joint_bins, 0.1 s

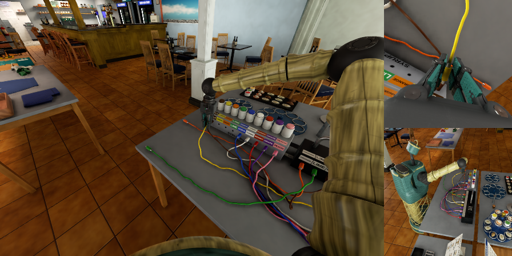R joints 125 40 43 99 -65 -66 80, 775 -261 920, 0 0 -100, 62 79 0, 16. Torso joints 564. Base. Camera 134 -20 1425, 76 -17 -62, -22 -97 0

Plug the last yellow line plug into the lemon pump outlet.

128 129 124 127 128 130 139 1 128 128 128 128
